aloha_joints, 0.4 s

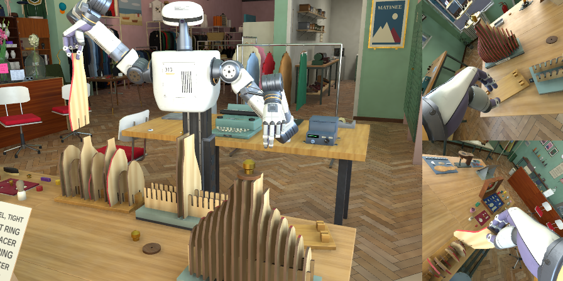R joints 156 39 -127 104 106 -114 119, 445 -297 589, -1 0 -100, 21 -98 0, 1, tips 16 40 124, 22 57 123, 4 55 121, -10 40 67, -22 39 60. L joints 4 43 26 125 44 -100 15, 440 440 292, 0 0 -100, -98 -17 0, 23, tips 15 -28 124, 23 -66 126, 6 -66 125, -10 -40 66, -21 -39 59. Torso joints 767. Base. Camera 1703 600 637, -93 -27 -26, -28 96 -1
[0.070, 0.750, 0.456, 2.186, 0.764, -1.753, 0.254, 0.24, 0.015, -0.028, 0.124, 0.023, -0.066, 0.126, 0.006, -0.066, 0.125, -0.010, -0.040, 0.066, -0.021, -0.039, 0.059, 2.726, 0.688, -2.209, 1.808, 1.855, -1.993, 2.076, 0.02, 0.016, 0.040, 0.124, 0.022, 0.057, 0.123, 0.004, 0.055, 0.121, -0.010, 0.040, 0.067, -0.022, 0.039, 0.060, 0.767, 0.000, 0.000, 0.000]

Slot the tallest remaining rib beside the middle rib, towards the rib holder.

[0.070, 0.749, 0.457, 2.185, 0.765, -1.753, 0.254, 0.24, 0.015, -0.027, 0.125, 0.023, -0.066, 0.126, 0.006, -0.066, 0.125, -0.010, -0.040, 0.067, -0.021, -0.039, 0.059, 2.625, 0.628, -2.086, 1.805, 1.770, -1.809, 1.848, 0.00, 0.017, 0.050, 0.120, 0.021, 0.052, 0.121, 0.004, 0.051, 0.119, -0.010, 0.040, 0.067, -0.021, 0.039, 0.059, 0.767, 0.000, 0.000, 0.000]
